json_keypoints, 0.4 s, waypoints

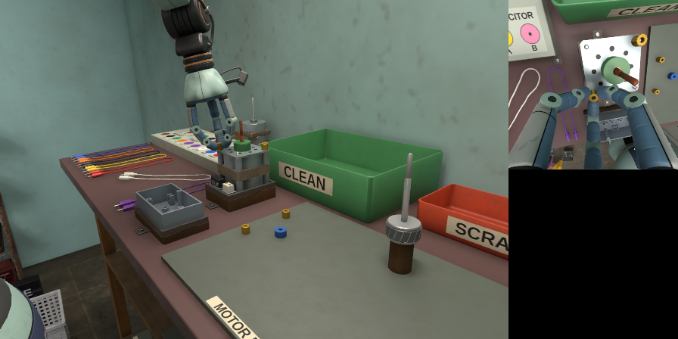R 461 213 123, 12 -13 -98, -60 -80 3, 11, tips 0 -13 147, 12 7 147, -11 7 147. Base. Camera 93 -427 300, 55 77 -31, 80 -59 -5
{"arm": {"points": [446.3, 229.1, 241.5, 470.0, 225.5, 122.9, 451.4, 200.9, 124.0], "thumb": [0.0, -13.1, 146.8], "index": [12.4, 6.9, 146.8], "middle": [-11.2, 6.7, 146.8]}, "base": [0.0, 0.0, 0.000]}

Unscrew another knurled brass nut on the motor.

{"arm": {"points": [446.4, 229.5, 241.1, 460.7, 223.3, 121.7, 460.6, 203.5, 124.4], "thumb": [0.0, -5.4, 142.9], "index": [4.5, 2.1, 141.1], "middle": [-0.8, 1.0, 141.0]}}
